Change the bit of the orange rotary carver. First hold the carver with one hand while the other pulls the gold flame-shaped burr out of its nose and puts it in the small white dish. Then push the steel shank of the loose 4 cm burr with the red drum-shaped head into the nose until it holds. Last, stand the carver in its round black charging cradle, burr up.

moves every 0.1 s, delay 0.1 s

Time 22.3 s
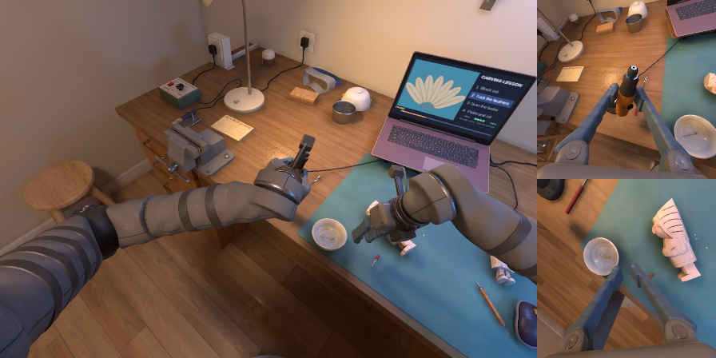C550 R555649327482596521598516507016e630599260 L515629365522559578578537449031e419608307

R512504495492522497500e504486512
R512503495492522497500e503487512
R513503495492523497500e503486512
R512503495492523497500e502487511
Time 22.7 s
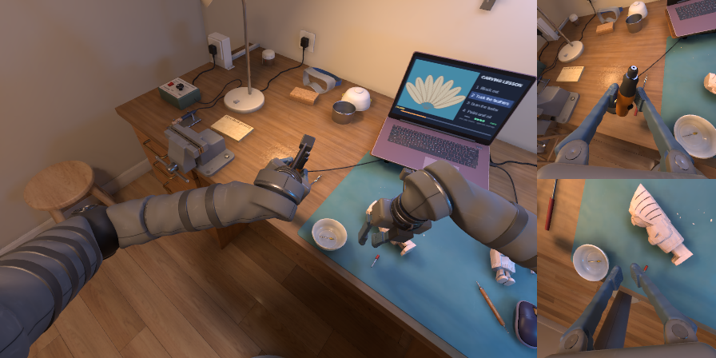C550 R559650325490598516597513480016e631594263 L515629365522559578578537449031e419608307

R512503494491523497500e502487511
R511503494491523498500e500490510
R511504494492522498500e500491509
R511504495492522497500e501491508
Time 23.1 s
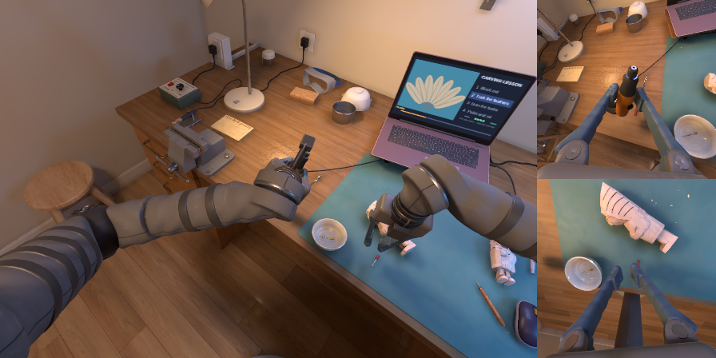C549 R567652327497600507587506452016e635591271 L519629370522559578578537449031e423609312

R511503495493520497500e500493507
R509502496494516498500
R506501497496512499500
R503501498497507499500
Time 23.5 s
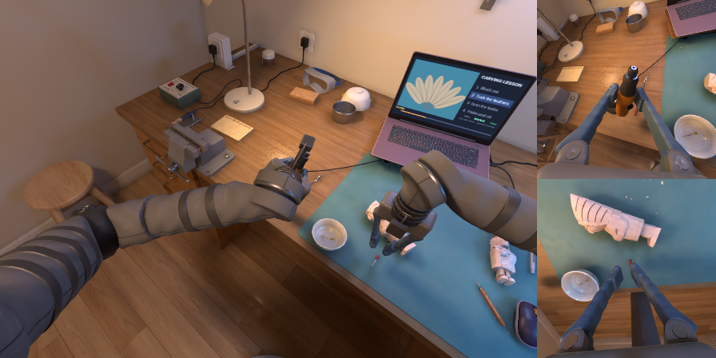C550 R566652322499600501578501437016e632589268 L515629365522559578578537449031e419608307

hold
hold
hold
R501504500
R501508499
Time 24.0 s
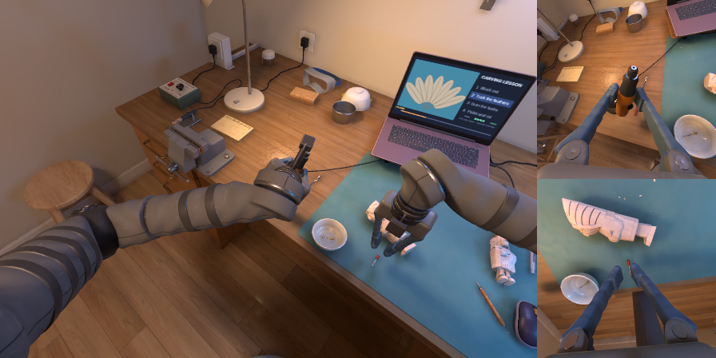C550 R567652321500600500576500435016e631589269 L515629365522559578578537449031e419608307

R502515497
R502520497
R502522497
R502521497
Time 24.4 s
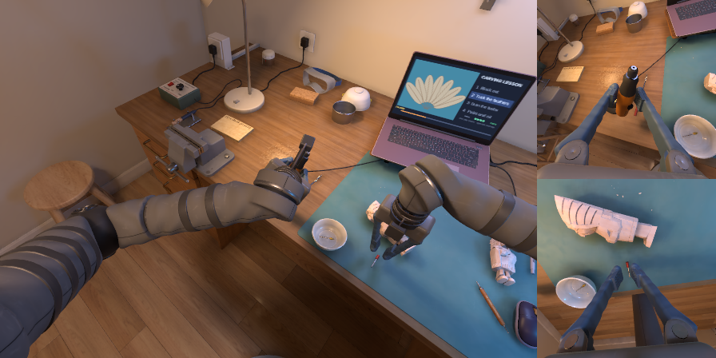C550 R567657321500600500576500435016e631592267 L515629365522559578578537449031e419608307

R501518498
R501514499
R500510500
R500506500
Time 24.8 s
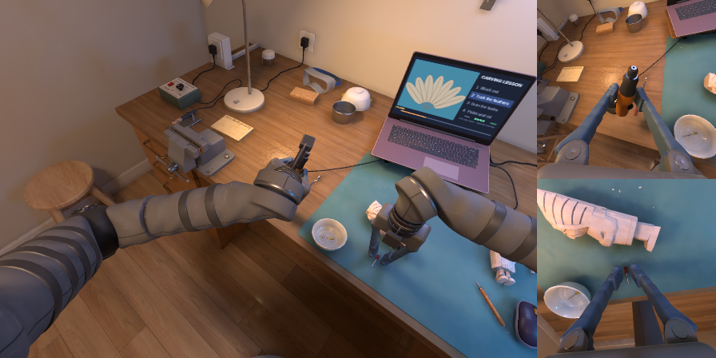C550 R568663320500600500576500435016e630594266 L515629365522559578578537449031e419608307

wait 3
R500501500
hold
R500502500
hold
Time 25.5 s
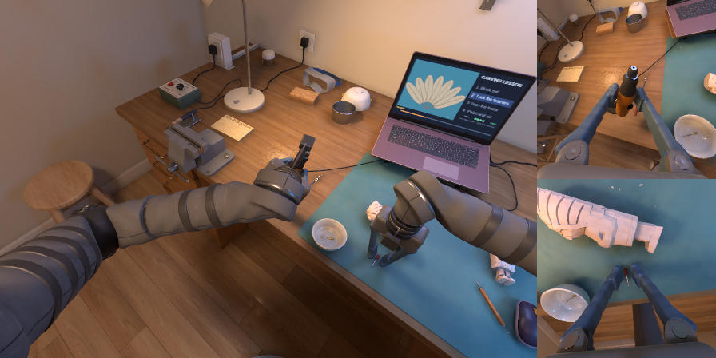C550 R568664320500600500576500435016e630594265 L515629365522559578578537449031e419608307

R500503500
hold
hold
hold
R500502500500500500492
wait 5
R500501500500499500500
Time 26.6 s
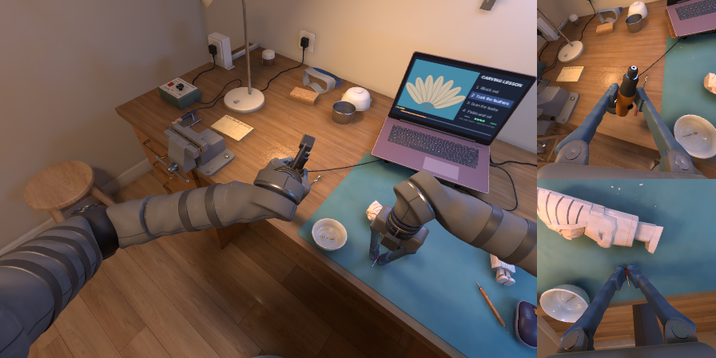C550 R568664320500600500576500435005e630594265 L515629365522559578578537449031e419608307

R500501500500495500503
R500501500500490500500
R499501500500485500500
R499501500500480500500
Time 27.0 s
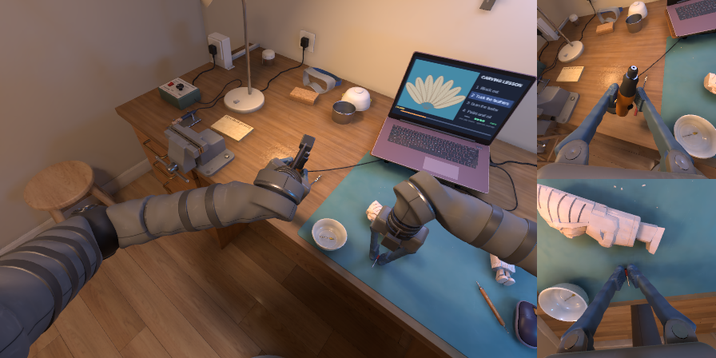C550 R567664320500600500580500440006e631593266 L515629365522559578578537449031e419608307

R499501501500477500500
R499501501500476500500
R498501501500476500500
R497501501500476500500
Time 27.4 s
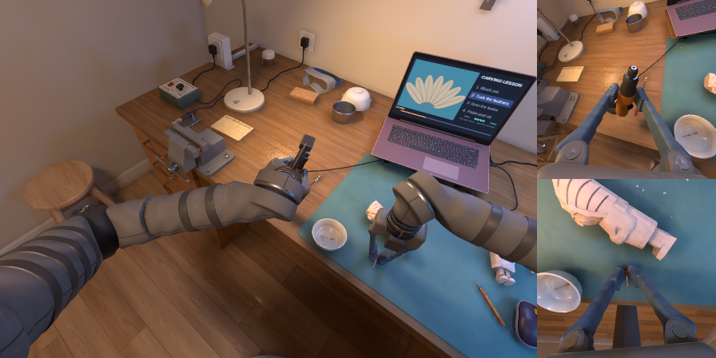C550 R567664321500600500592500462006e631591267 L515629365522559578578537449031e419608307

R496501500500476500500
R495501500500475500500
R495501500500475500500
R494501499499475500500
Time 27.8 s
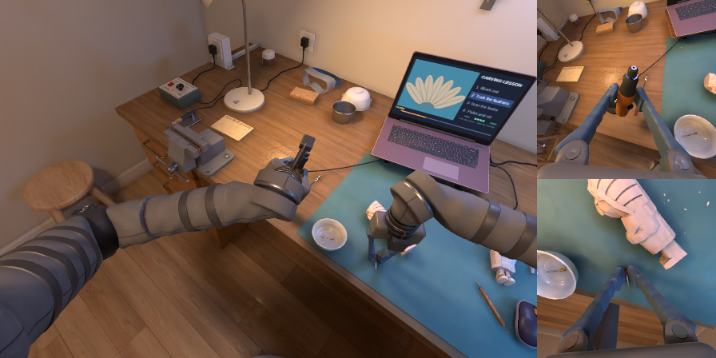C550 R566664321500600500599500489007e631589269 L515629365522559578578537449031e419608307

R493502499499476501500
R493501499500476501500
R492501498500476501500
R492501498500476500500
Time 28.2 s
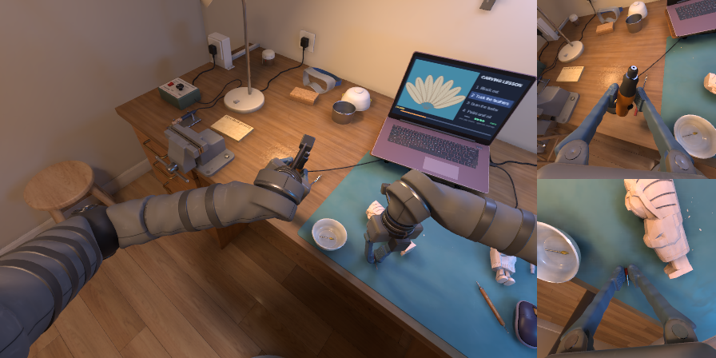C550 R564664321500600500598500520007e631588271 L515629365522559578578537449031e419608307

R491502497500476500500
R491501497500476500500
R491501496500476500500
R491501495500476500500
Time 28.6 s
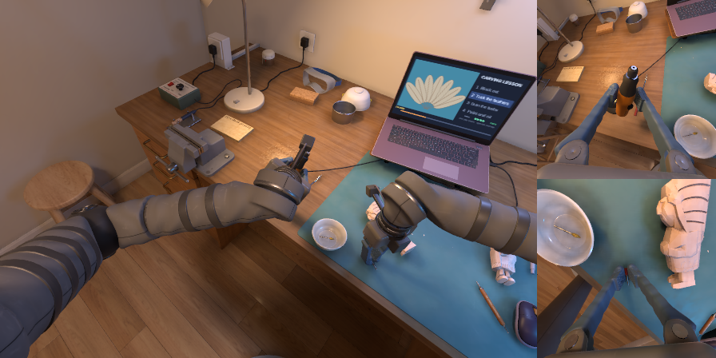C550 R562664320500600500590500543006e630587273 L515629365522559578578537449031e419608307

R491501493500476500500
R491501492499475500500
R491501491499475501500
R492501492499476500500
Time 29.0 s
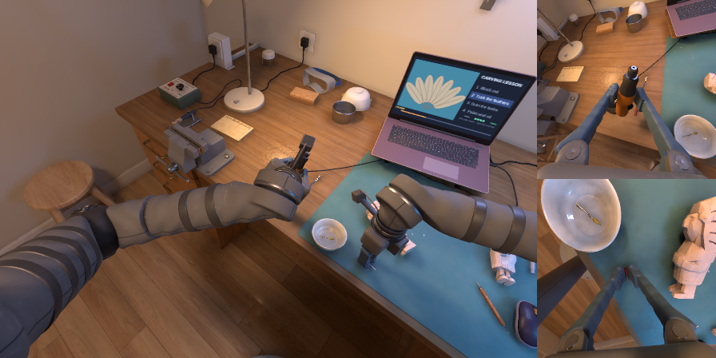C549 R562665322500600500575500566006e633586280 L519629370522559578578537449031e423609312

R493501491500476500500
R493501491500477500500
R494501492500479501500
R496501493500483500500
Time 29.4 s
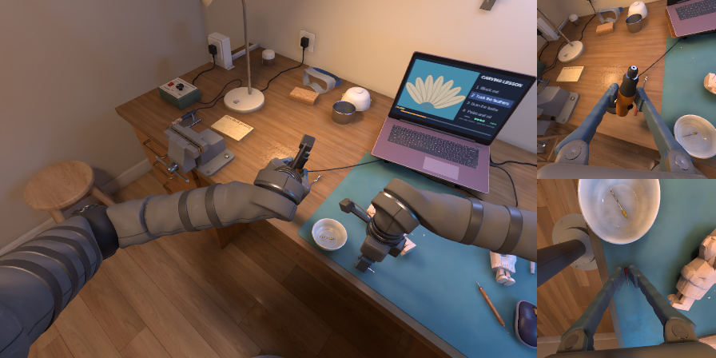C550 R556664315500600500554500584006e629584277 L515629365522559578578537449031e419608307

R498501495500489500500
hold
hold
hold
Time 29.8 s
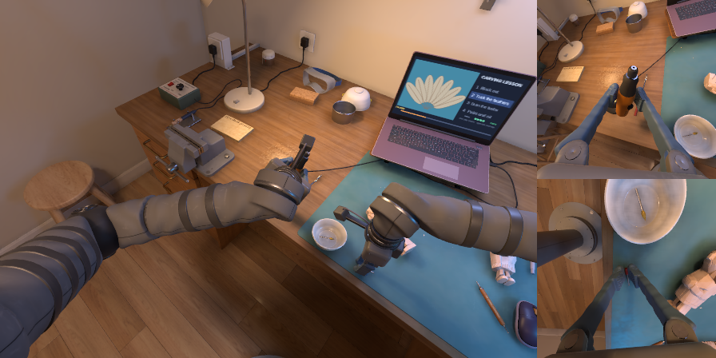C550 R555664314500600501543499590006e629583277 L515629365522559578578537449031e419608307

hold
hold
R499501498499496500500
R499501496499491500500
R498501494500486500500
